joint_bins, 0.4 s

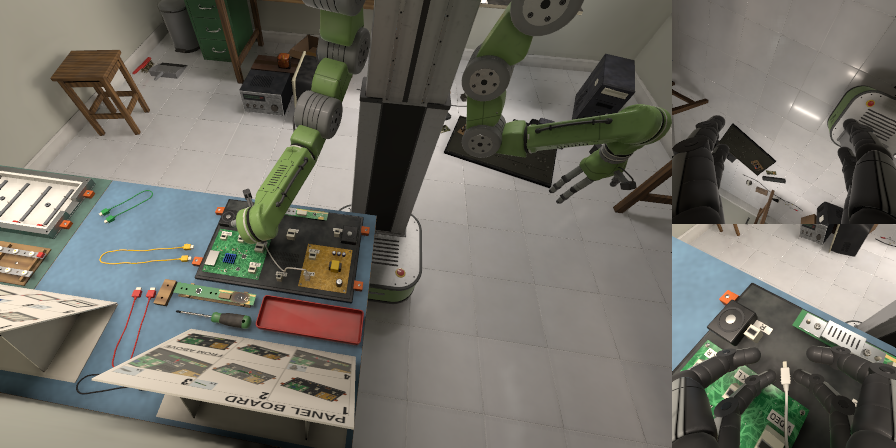R joints 17 -19 62 39 22 -134 -92, 324 -392 43, -50 -32 -81, -53 85 0, 44, tips 18 -30 130, 18 30 131, -18 18 146, -18 -17 146. L joints 72 -15 21 116 47 -149 94, 126 523 141, -17 20 -96, 34 -90 -25, 126, tips 18 74 147, 18 -74 147, -18 -74 147, -18 74 147. Torso joints 773. Base. Camera 805 -94 825, -55 -7 -83, -14 99 1

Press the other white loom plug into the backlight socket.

126 122 129 135 124 131 120 89 128 128 128 128 128 128 128 128 128 128 126 129 128 128 128 128 128 128 128 255 128 128 128 128 128 128 128 128 128 128 128 128 128 128 128 128
